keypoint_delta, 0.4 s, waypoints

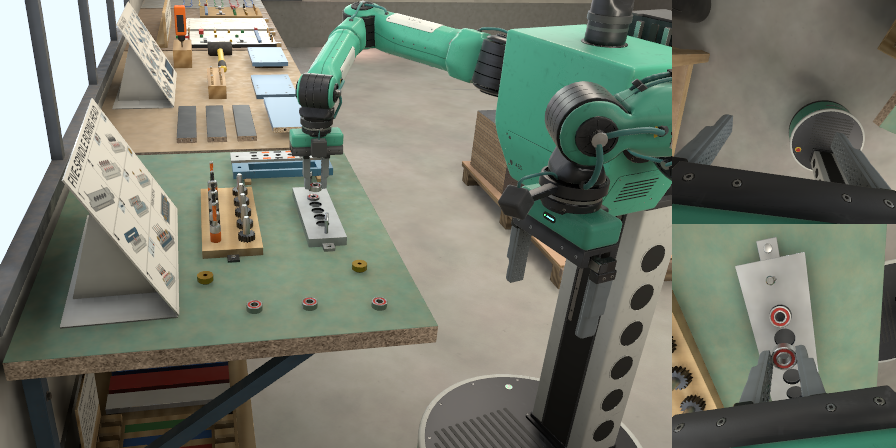R -24 600 1374, 0 100 0, 98 0 19, 26. L 260 417 648, 0 100 0, -42 0 91, 110. Base. Camera 675, 2 46 89, 100 -4 0

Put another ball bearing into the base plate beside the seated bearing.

R501515502524499506476499497 L499501499 B500500500
